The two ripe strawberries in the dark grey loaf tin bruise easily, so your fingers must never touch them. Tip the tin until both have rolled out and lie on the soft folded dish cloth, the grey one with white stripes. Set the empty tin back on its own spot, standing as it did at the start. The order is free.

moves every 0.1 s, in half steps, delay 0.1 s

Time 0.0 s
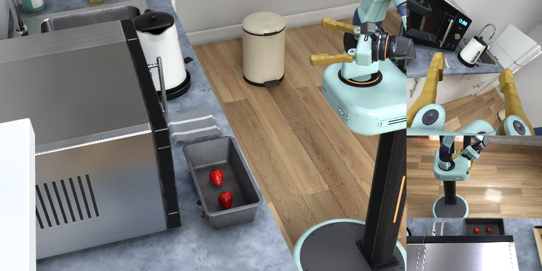C538 R554662541409507540535465587100e595629558

hold
R500502503495502497500
R498506504487506493495
R498514504471516487500
R500522503452524479490
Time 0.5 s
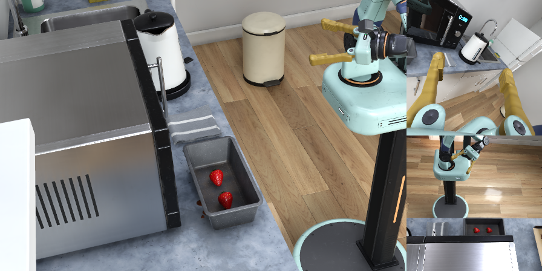C538 R553663542410513542537470588099e595629559

R500528500437534474500
R501532494428542471494
R500532487423550472500
R498528481420554475494
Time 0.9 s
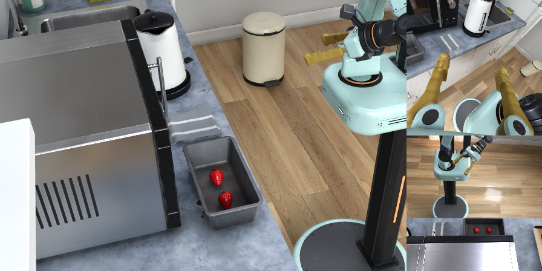C538 R553669541429551549558501582084e592628562

R494522477423558478500
R490520472427562480492
R483518467431566484500
R478516464433568485493
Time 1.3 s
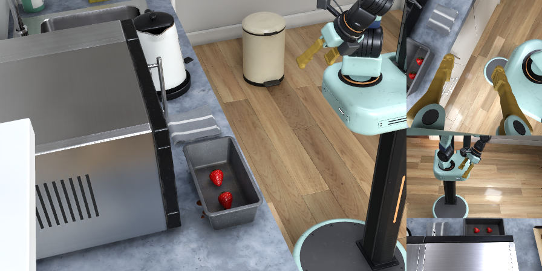C538 R552674536461585535588525540070e589628564

R471516462438572484500
R468516461442576483491
R464518459444578481500
R462520459447578479492
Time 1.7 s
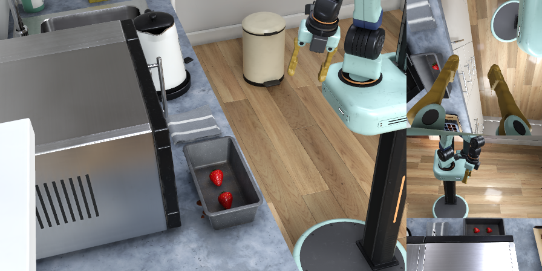C538 R546677528485598509596517477055e585628564

R460522460449580475500
R459524459452580472492
R457526460455580467500
R458526462458580464494
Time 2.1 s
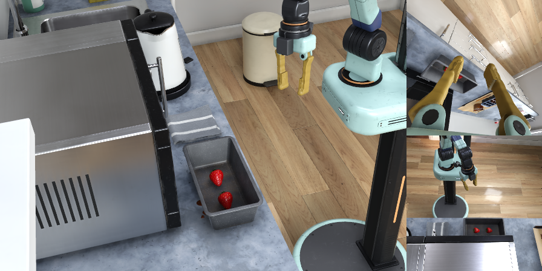C538 R537682519500597476566483427040e579629563

R457528463460582460500
R455528464463580458500
R454530465465580454500
R455532467466578452500
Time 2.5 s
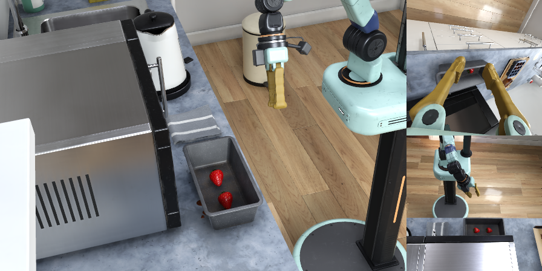C538 R527687511504585448507448415034e571631563

R455536467468578448500
R455538470470578447500
R454540473471576446500
R456542474474574446500
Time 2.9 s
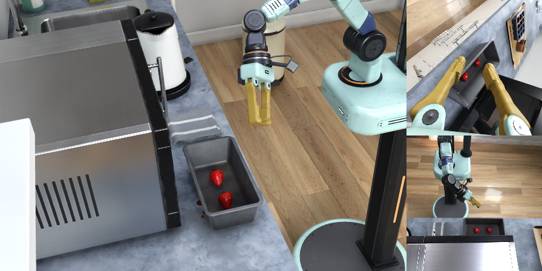C538 R517694504498570429442441443034e564635563

R460540476480566450500
R468534480484556459500
R479526484489540470500
R491520489492526481500
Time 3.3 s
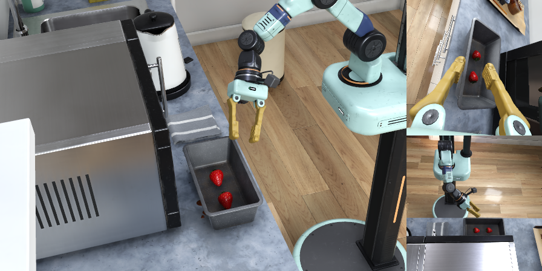C538 R508701500486562423409461486034e558639561

R496510495497514490500
R500504497499504496500
hold
hold
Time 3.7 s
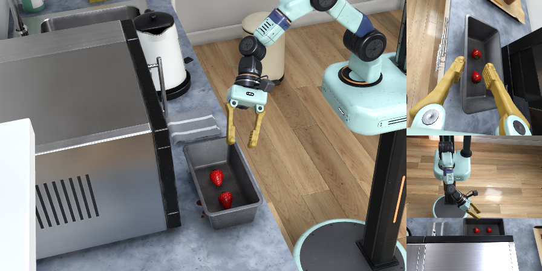C538 R507703499483561422405468495034e557640560

hold
R502510496
R501524492500500500495
R500540484
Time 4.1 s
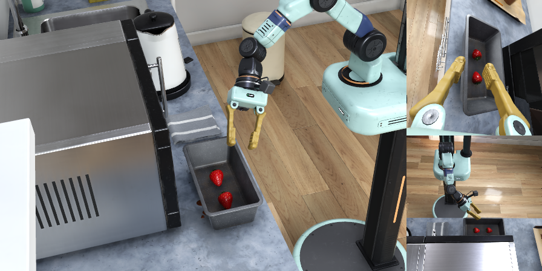C538 R507705498484561422406468495034e557641560

R499552480500500500493
R498552481
R496544485500500500497
R495530491
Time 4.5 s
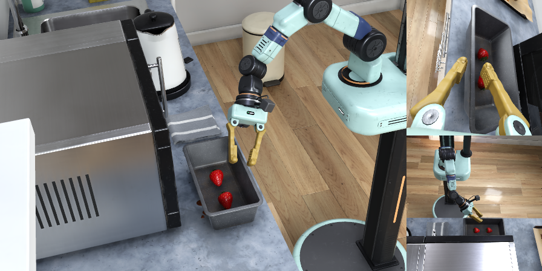C538 R507715494484561422405468495026e553646557

R496518495
R499508498
hold
hold
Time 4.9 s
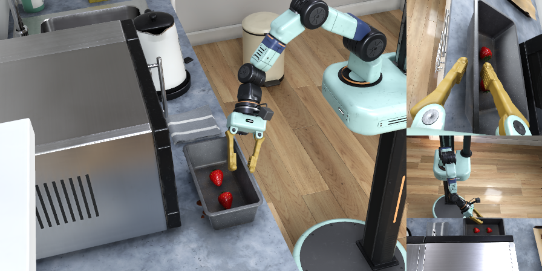C538 R506718493484561422405468495026e551649555

R500500500500502500474
hold
hold
hold
hold
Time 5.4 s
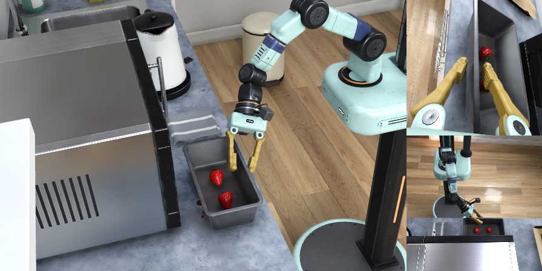C538 R506718493483561423405468496026e551649555

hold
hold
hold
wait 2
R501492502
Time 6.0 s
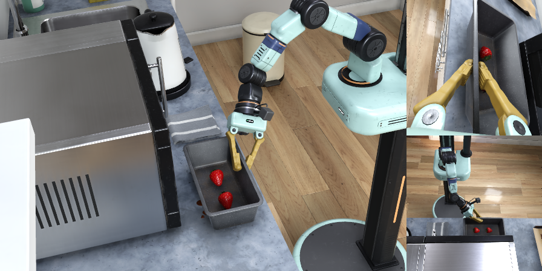C538 R506718493483561423405468495003e551649555

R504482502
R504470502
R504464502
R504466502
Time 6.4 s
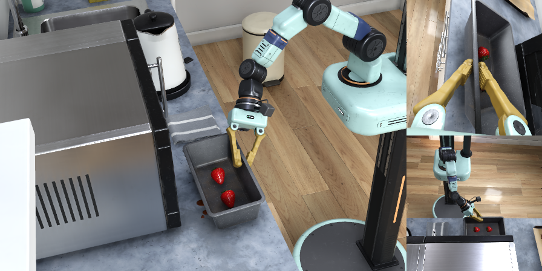C538 R507714493483561423405468495006e552647556

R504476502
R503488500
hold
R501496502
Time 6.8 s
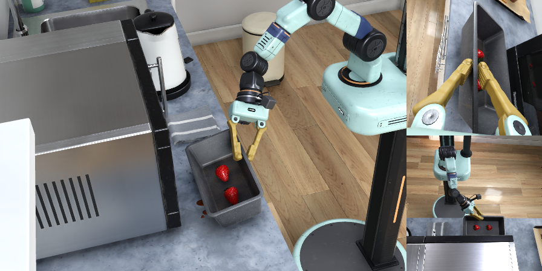C538 R507710493483561423405468495008e554644556

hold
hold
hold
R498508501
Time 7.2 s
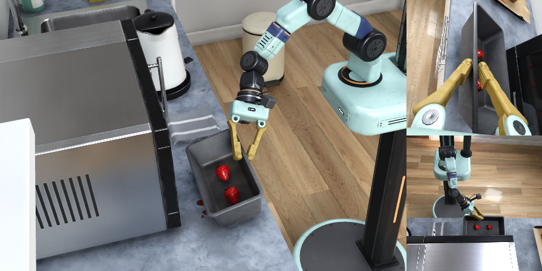C538 R507710494483561423405468495008e555644557

R497518500498498501500
R494528499
R494530499
R496526501
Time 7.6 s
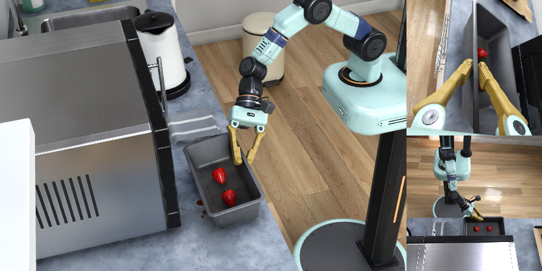C538 R507715493484560422406467495005e553646556

R498516501
R498508501
hold
hold
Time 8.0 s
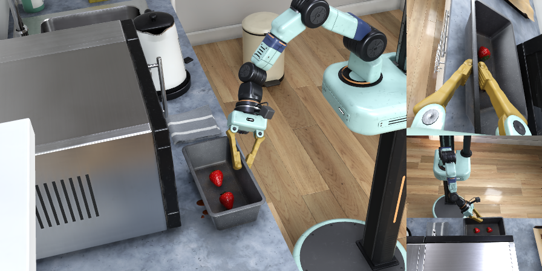C538 R506717493483560422406467495003e551648555

R500494500
R501484502
R504472502
R507462502
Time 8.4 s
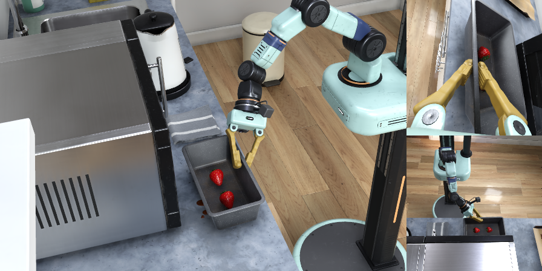C538 R506716493484561423405468495003e552648555

R506464501
R503474500
R501484502
hold
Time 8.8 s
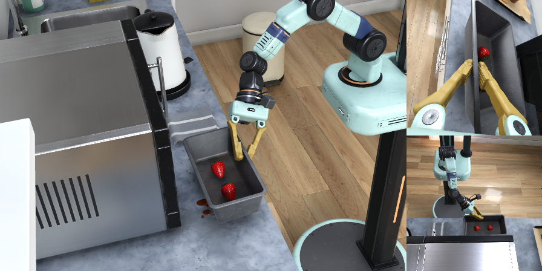C538 R507710494484561423405468495003e554644557

hold
hold
R499492508505500506500
R498484517513502510500
R497474528521502514500
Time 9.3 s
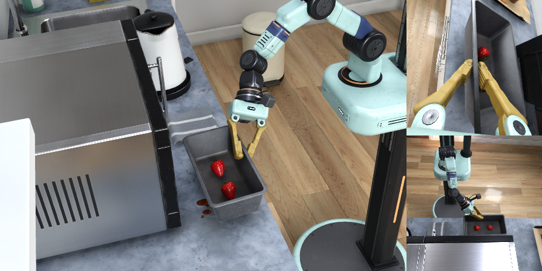C538 R507710494483562424406467494003e555643557

R496468537527500514500
R495468545527500514500
R493472552524502511500
R494478562523504509500
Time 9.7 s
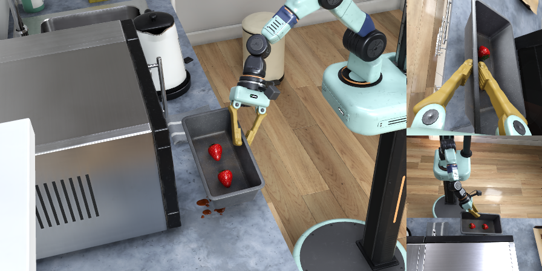C538 R507704501477574437409461488003e561638559

R496480571520506509500
R496484571518506509500
R495486566515504506500
R494490559517502505500
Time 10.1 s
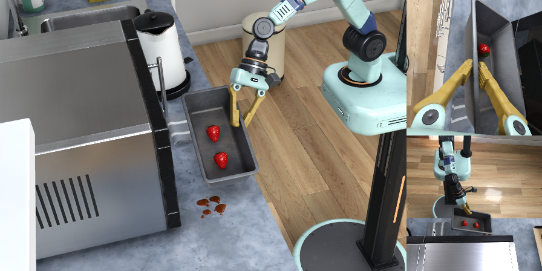C538 R505701515470581450411458485003e567634563

R493490555514500504500
R495492551512500506500
R497492547511500504500
R497492544511500504500
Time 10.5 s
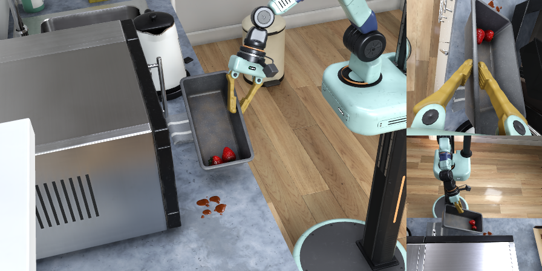C538 R504699526468585458411457481003e569632566

R497492541508500504500
R498494538507500505500
R498494535508500504500
R497494534508500504500
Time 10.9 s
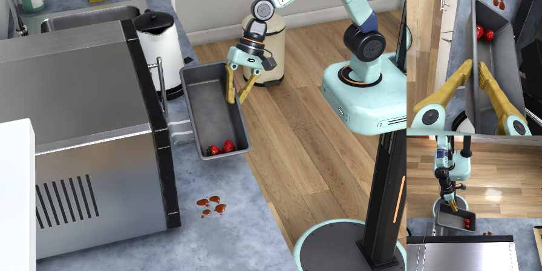C538 R504698535466587464412457478003e571631568

R498494533505500503500
R502494534503504500500
R508492535501512494500
R521488526499532483500
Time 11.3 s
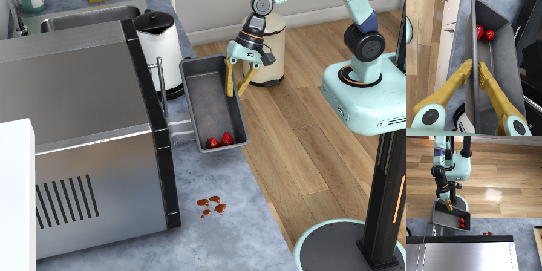C538 R503697542466589469412458477003e572631570

R534482511496552473500
R539476494491570461500
R537476483486580455500
R528480480481580454500
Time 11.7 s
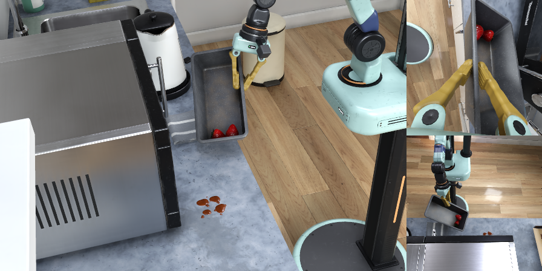C538 R509694545475594477403477511003e573630569

R518484480475576456500
R511486486467574460500
R508490488463572463500
R506496495462566469500
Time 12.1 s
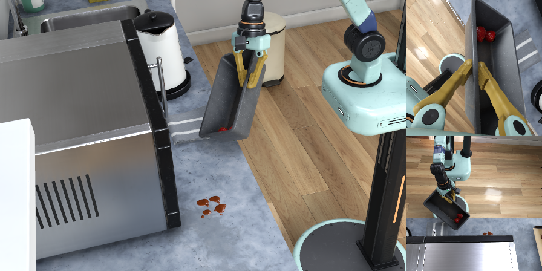C538 R513691541492595469423514563003e568632569

R503500500461558475500
R501504507462550479500
R500508510463544483500
R501510514467538488500
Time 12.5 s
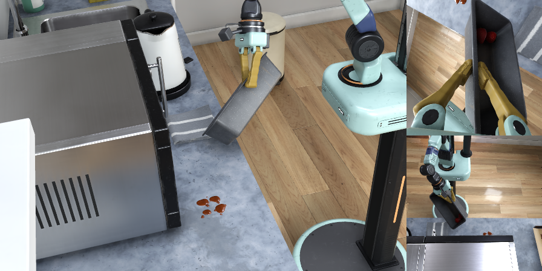C538 R514692540492583445462548579003e569632573

R503510513471532490500
R504508512477524493500
R505506509483516495500
R502502506
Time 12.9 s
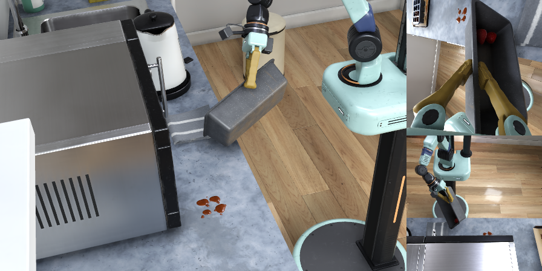C538 R514694543482570431485567573003e570631576

R501500502
hold
R500498500498500501500
hold
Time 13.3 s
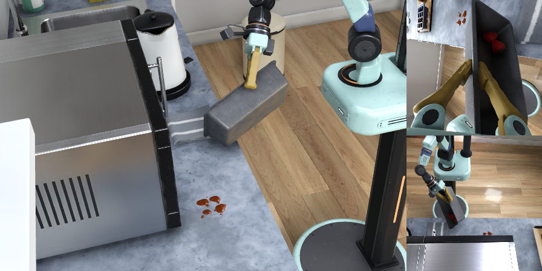C538 R514695543481569430488569571003e570631577

R501498502497500500500
hold
hold
R495498507496502495500
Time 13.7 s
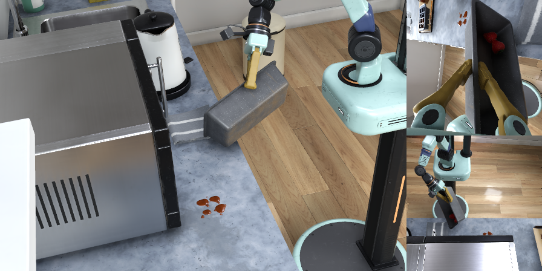C538 R514695543481568429488570570003e570631577

R487498513490504490500
R485500517488504489500
R485500517488504489500
R489498514491502489500
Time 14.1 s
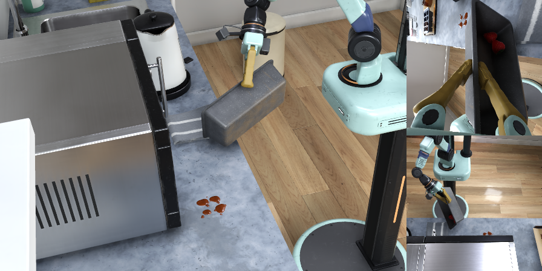C538 R512695545483565426493574566003e566633579

R489498512492502491500
R490498510492504494500
R492496509491504495500
R494494508491502495500
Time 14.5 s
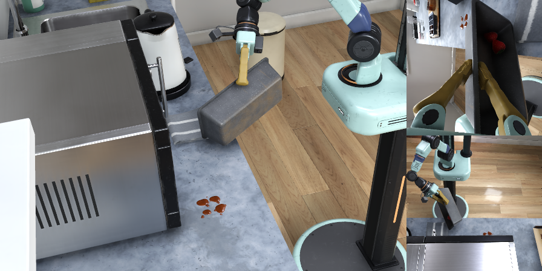C538 R509695548486561422500579562003e562636582

R494494508492502494500
R495496507492502494500
R496496508492502496500
R496496508492502496500
